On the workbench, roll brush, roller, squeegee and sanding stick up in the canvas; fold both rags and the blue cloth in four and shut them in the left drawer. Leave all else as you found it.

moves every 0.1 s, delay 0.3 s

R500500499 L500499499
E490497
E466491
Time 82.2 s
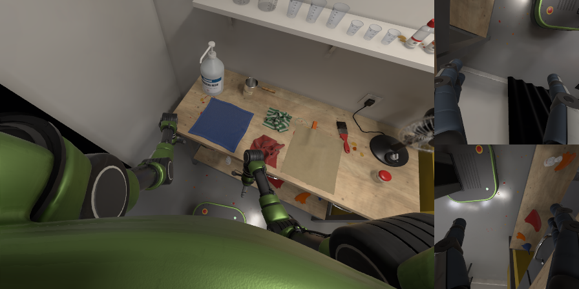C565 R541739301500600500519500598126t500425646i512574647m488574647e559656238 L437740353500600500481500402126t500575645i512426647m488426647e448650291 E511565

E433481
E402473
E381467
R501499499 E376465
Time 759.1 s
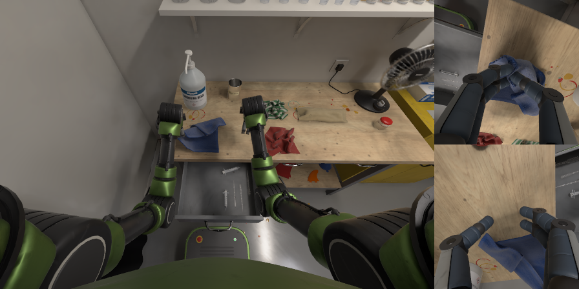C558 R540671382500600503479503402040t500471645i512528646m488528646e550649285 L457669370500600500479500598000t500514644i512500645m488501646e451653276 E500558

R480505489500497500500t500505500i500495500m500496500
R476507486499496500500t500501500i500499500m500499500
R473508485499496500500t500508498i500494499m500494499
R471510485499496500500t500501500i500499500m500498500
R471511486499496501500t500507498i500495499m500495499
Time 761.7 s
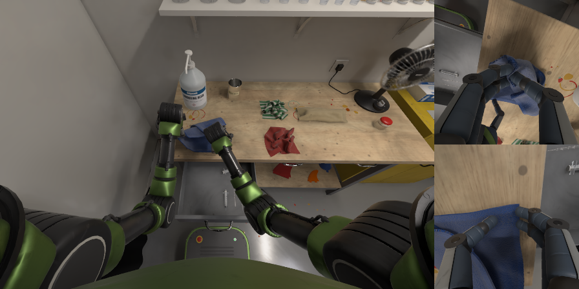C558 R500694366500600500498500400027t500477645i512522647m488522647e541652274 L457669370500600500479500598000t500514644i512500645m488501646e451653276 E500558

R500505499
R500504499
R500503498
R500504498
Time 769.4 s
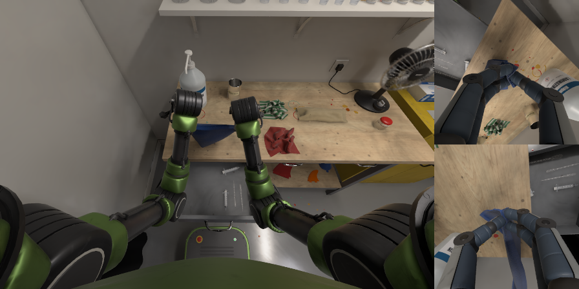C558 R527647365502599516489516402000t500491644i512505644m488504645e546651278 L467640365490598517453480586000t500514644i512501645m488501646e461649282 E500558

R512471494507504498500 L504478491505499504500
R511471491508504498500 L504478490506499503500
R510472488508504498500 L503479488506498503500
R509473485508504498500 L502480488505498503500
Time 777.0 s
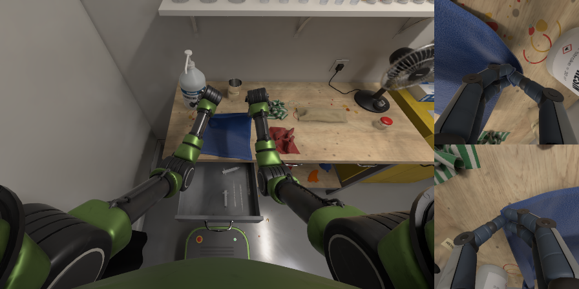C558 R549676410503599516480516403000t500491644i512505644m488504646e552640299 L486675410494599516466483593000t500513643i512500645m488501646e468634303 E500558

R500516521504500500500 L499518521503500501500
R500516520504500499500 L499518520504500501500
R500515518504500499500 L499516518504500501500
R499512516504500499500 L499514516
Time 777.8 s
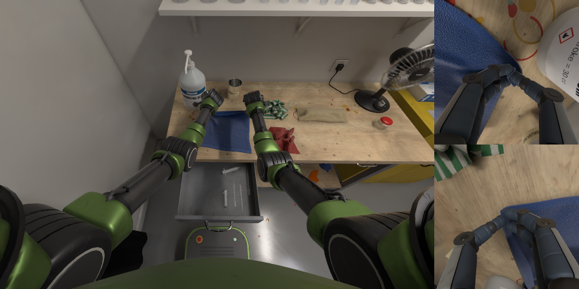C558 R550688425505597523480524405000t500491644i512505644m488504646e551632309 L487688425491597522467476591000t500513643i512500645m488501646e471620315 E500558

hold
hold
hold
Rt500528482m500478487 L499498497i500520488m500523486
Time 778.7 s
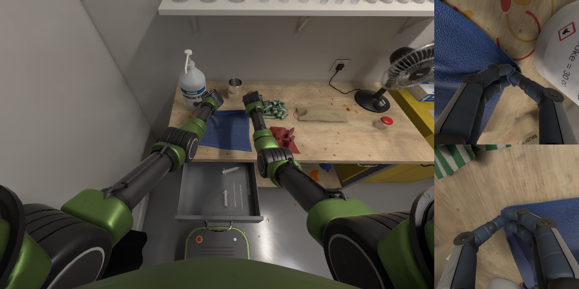C558 R550690428505597525480525405000t500491644i512505644m488505645e551630311 L487689428491597524467474591000t500513643i512499645m488500645e472615319 E500558

R499498498t500494501i500506501m500507500 Lt500505501i500493500m500492500
R500497498t500499500m500501500 L500497496m500499500
L500497496t500499500i500501500
L500497496
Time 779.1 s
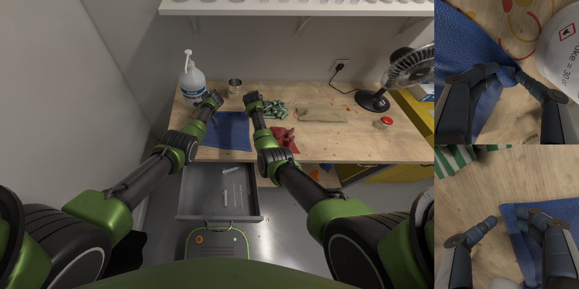C558 R550689428505597525480525405030t500475645i512523647m488523646e551630311 L487689427491597524467474591029t500524646i512478647m488477647e472617318 E500558

hold
hold
hold
R499498499
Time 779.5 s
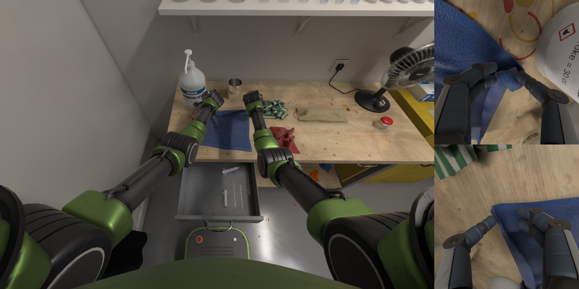C558 R550689428505597525480525405030t500475645i512524647m488523647e551630311 L487688427491597524467474591029t500523646i512478647m488478647e472618317 E500558

hold
L499498497
L498497496
hold
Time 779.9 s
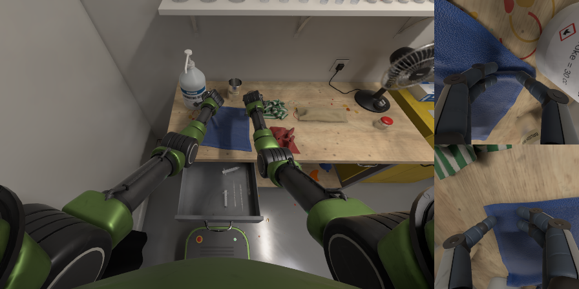C558 R550689428505597525480525405030t500475645i512524647m488523647e551630311 L487688427491597524467474591028t500523646i512478647m488478647e472619317 E500558

hold
hold
hold
R500493498 L499492498
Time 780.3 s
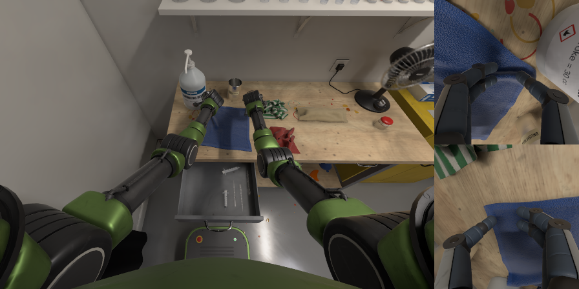C558 R550689428505597525480525405030t500475645i512524647m488523647e551630311 L487688426491597524467474591028t500523646i512478647m488478647e471620316 E500558

R500486497 L499485497
R500478495 L499476493
R500472492 L499472489499501500500
R501471487499500500500 L498471483498502499500
R503474482497500501500 L497474478497503499500
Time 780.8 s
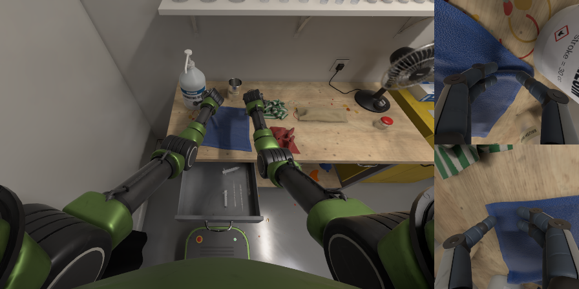C558 R550687427505597525480525405030t500475645i512524647m488523647e551631310 L487686426491597524467474591028t500523646i512478647m488478647e471621315 E500558

R505479477496500501500 L495478473496504499500
R506481475496500501500 L494481470496504499500
R507485472496500500500 L492484468496504499500
R508486471496500501500 L491486468496504499500
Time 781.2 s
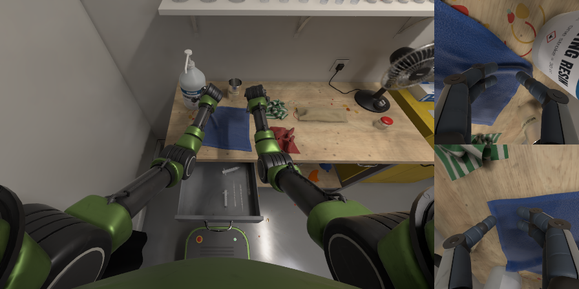C558 R550677423504597523480524405030t500475645i512524647m488523647e552634307 L487676420492597522469477592028t500523646i512478647m488478647e469627310 E500558

R509488469496501501500 L489489468496504499500
R510489469496501501500 L488491469496503499500
R510491469495502501500 L485493469495503499500
R511493470495503501500 L483494471495502499500
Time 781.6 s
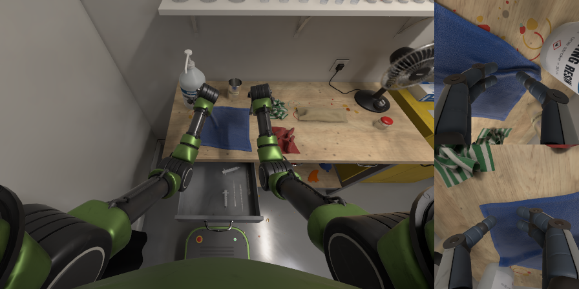C558 R553672414503598519480519404030t500475645i512524647m488523647e553638302 L484670410494598518473481595028t500523646i512478647m488478647e466635302 E500558

R511494471495503501500 L480495472495502499500
R511495471495503501500 L478495474495502499500
R511496474495503501500 L478496477496502499500
R510497478496503501500 L481497480496502499500
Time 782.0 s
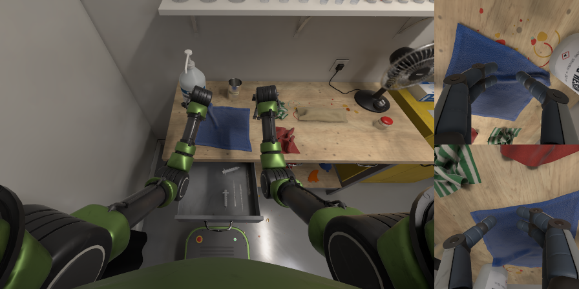C558 R557669403502599514477514404030t500475645i512524647m488523647e555642297 L479668399496599513476486596028t500523646i512478647m488478647e462641296 E500558

R508498483497502500500 L484499485
R506499487498501500500 L489499488498501499500
R503499492 L493499493
hold
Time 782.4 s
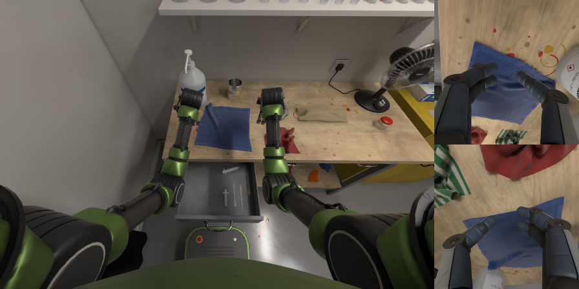C558 R561668395502600508473509404030t500475645i512524647m488523647e556645293 L472667392498600508479491597028t500523646i512478647m488478647e459645292 E500558

hold
hold
hold
hold
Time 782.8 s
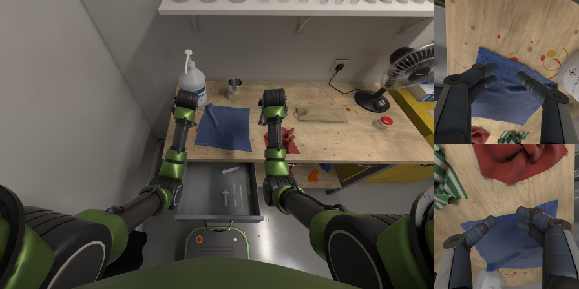C558 R562668392502600507473507404030t500475645i512524647m488523647e557646291 L470667389499600507479493598028t500523646i512478647m488478647e457646290 E500558

L500500499
L500500500
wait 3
R496502501499500500500i500499500 L503502503499501500500
R491506503499499500500t500504499i500496499m500496499 L507505508499503500500
R484510506499497500500t500501500i500499500m500499500 L511510515499505500500
R480513509499496501500t500506499i500495499m500496499 L514513519499506500500
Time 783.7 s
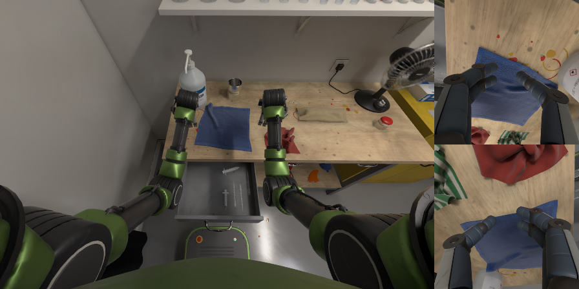C558 R562668392502600507473507404030t500475645i512524647m488523647e557646291 L470667390499600507479493598028t500523646i512478647m488478647e457646290 E500558

R478516510498496501500t500499500i500501500m500501500 L515516520498507500500
R478518510498496501500i500501500 L515517521498508500500
R478519509498496500500t500498501 L514518520498508500500
R478519509498496500500 L514519519499508499500
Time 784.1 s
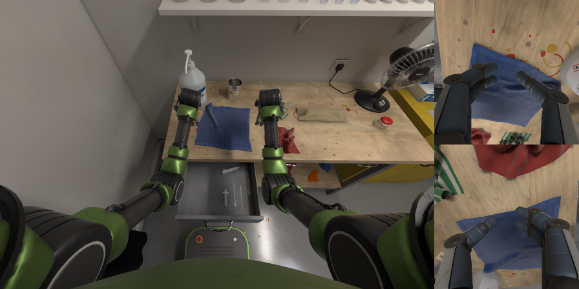C558 R557671394501600505475506403025t500478645i512521646m488521646e555645292 L473671394499600505484494599028t500523646i512478647m488478647e458643294 E500558

R479520508498496501500 L513520519499507499500
R480521508499496501500 L512521519499507499500
R481522508499496501500 L512521518499507500500
R483522508499497500500 L511522517499507500500
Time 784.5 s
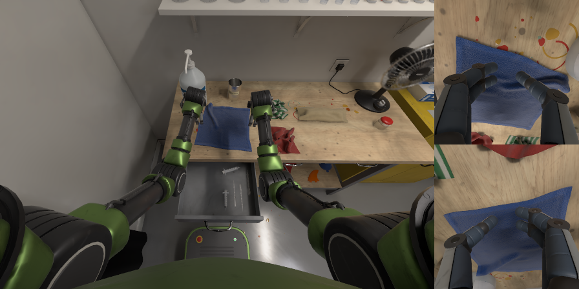C558 R550678398501600503480503402027t500477645i512522646m488522646e553643295 L478677402499600503493497600028t500523646i512478647m488478647e460639300 E500558

R488522505499498500500 L508522511499505500500
R493520502 L504521506
R498516500500499500500 L501517501500502499500
R499512499 L500513499
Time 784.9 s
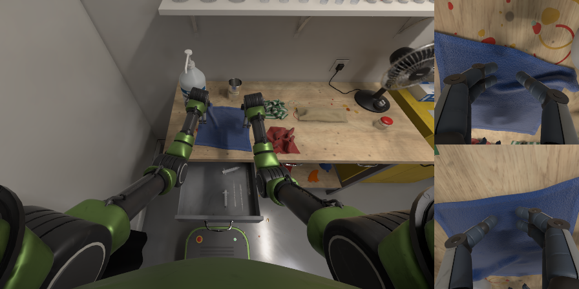C558 R543686401500600500485500401027t500477646i512522646m488522646e551641298 L483685409499600501502499600028t500523646i512478647m488478647e462633306 E500558

R500507498
L500503499
hold
hold
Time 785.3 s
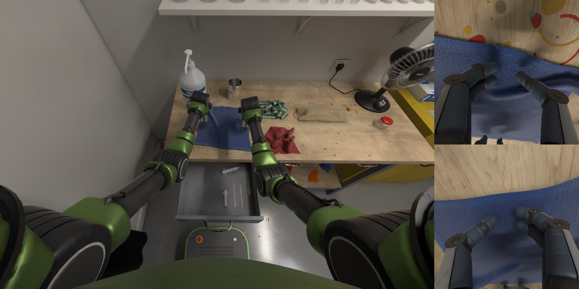C558 R541692402500600500486500401027t500477646i512522646m488522646e550641298 L484692410500600500505500600028t500523646i512478647m488478647e463631308 E500558

hold
R500501499 L499501498
R500504499 L499504498
R500506499 L499506498
R500505499 L500506499
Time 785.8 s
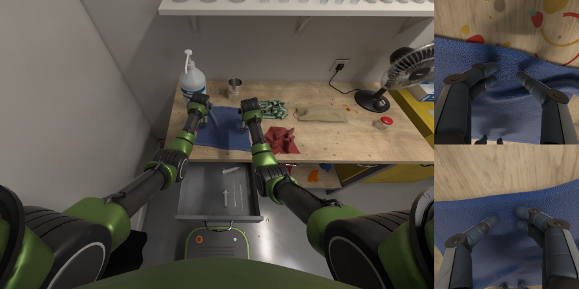C558 R541693402500600500486500401027t500477646i512522646m488522646e550641298 L484693410500600500505500600028t500523646i512478647m488478647e463631308 E500558

R500504499 L500504499
R500503499 L500503499
R500504499t500499500 L500503499
R500504499m500500501 L500503499
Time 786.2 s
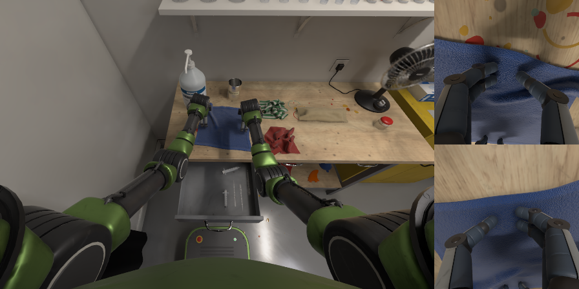C558 R541695402500600500486500401027t500477646i512522646m488522646e550641298 L484695410500600500505500600028t500523646i512478647m488478647e463631308 E500558

hold
R500504499i500500501
hold
hold
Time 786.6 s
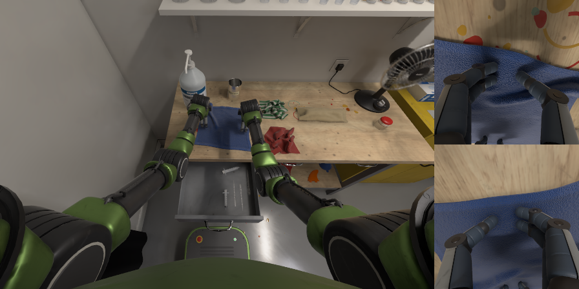C558 R541696403500600500486500401027t500477645i512522646m488522646e550641299 L484696411500600500505500600028t500523646i512478647m488478647e463631310 E500558

Rt500504500i500495500m500495500 Lt500495500i500505500m500505500
hold
Rt500505500i500495500m500495500 Lt500495500i500505500m500505500
Rt500505500i500495500m500495500 Lt500495500i500505500m500505500
Ri500495500 Lt500495500i500505500m500505500
Rt500505500i500495500m500496500 Lt500495500i500505500m500505500
